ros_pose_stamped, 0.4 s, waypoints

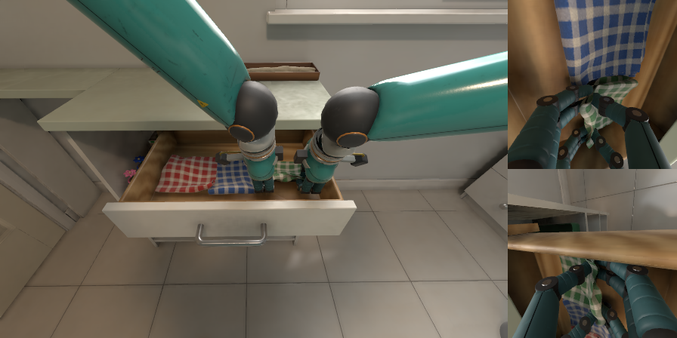R 505 -121 713, 41 1 -91, -91 1 -41, 0, tips 0 -7 143, 12 9 146, -12 9 145. L 504 -28 716, 38 -14 -91, 92 -2 39, 0, tips 0 4 141, 12 -7 144, -12 -9 145. Base. Head 0 44. Camera 190 0 1046, 72 0 -69, 0 -100 0
right_pose: {position: {x: 0.5053, y: -0.1211, z: 0.7130}, orientation: {x: -0.687, y: 0.695, z: -0.147, w: 0.153}}
right_gripper: {position: 0.0000}
right_thumb: {thumb_x: 0.0000, thumb_y: -0.0070, thumb_z: 0.1428}
right_index: {index_x: 0.0115, index_y: 0.0091, index_z: 0.1456}
right_middle: {middle_x: -0.0115, middle_y: 0.0085, middle_z: 0.1453}
left_pose: {position: {x: 0.5045, y: -0.0277, z: 0.7162}, orientation: {x: 0.707, y: 0.676, z: 0.090, w: 0.188}}
left_gripper: {position: 0.0000}
left_thumb: {thumb_x: 0.0000, thumb_y: 0.0038, thumb_z: 0.1410}
left_index: {index_x: 0.0115, index_y: -0.0075, index_z: 0.1445}
left_middle: {middle_x: -0.0115, middle_y: -0.0092, middle_z: 0.1452}
base: {forward: 0.0000, left: 0.0000, turn_left: 0.000}
head: {pan: 0.001, tilt: 0.767}

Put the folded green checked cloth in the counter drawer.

right_pose: {position: {x: 0.5026, y: -0.1222, z: 0.7092}, orientation: {x: -0.688, y: 0.697, z: -0.142, w: 0.147}}
right_thumb: {thumb_x: 0.0000, thumb_y: 0.0114, thumb_z: 0.1324}
right_index: {index_x: 0.0115, index_y: -0.0086, index_z: 0.1373}
right_middle: {middle_x: -0.0115, middle_y: -0.0079, middle_z: 0.1375}
left_pose: {position: {x: 0.5013, y: -0.0267, z: 0.7144}, orientation: {x: 0.709, y: 0.677, z: 0.083, w: 0.180}}
left_thumb: {thumb_x: 0.0000, thumb_y: -0.0112, thumb_z: 0.1324}
left_index: {index_x: 0.0115, index_y: 0.0075, index_z: 0.1374}
left_middle: {middle_x: -0.0115, middle_y: 0.0074, middle_z: 0.1370}
base: {forward: 0.0000, left: 0.0001, turn_left: 0.000}
